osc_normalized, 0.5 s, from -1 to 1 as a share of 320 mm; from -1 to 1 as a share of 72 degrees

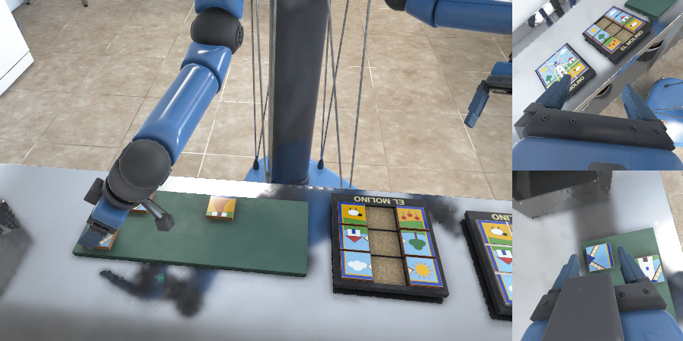R 407 -577 60, -24 -56 -79, -92 39 0, 72. L 452 212 154, 50 -57 -66, -87 -33 -37, 94. Base. Camera 890 -389 642, -67 17 -73, 26 97 -1

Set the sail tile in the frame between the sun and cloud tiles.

[-0.015, -0.029, -0.058, 0.000, 0.001, 0.014, -0.53, 0.000, 0.000, 0.000, 0.000, 0.000, 0.000, -1.00, 0.000, 0.000, 0.000]
